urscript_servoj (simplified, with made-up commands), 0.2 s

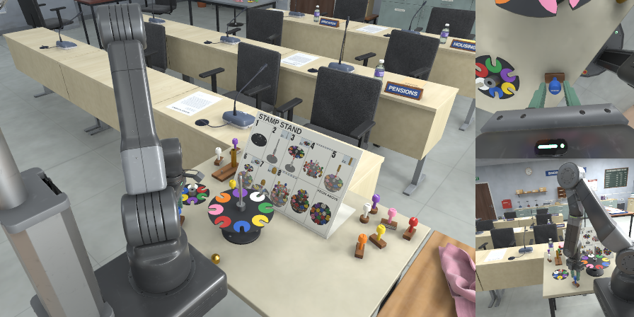R joints -59 43 125 1 13 112, 261 212 66, 0 0 -100, -80 -60 1, 34. Torso joints 524. Base. Camera -223 -562 850, 59 59 -55, 70 -71 -2
servoj([-1.0342, 0.7515, 2.1732, 0.0165, 0.2199, 1.9491])
rq_move(175)
set_torso([0.524])
set_base([0.000, 0.000, 0.0000])

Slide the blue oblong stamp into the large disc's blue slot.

servoj([-1.0362, 0.7489, 2.1786, 0.0155, 0.2096, 1.9520])
rq_move(242)
set_base([0.000, 0.000, 0.0002])
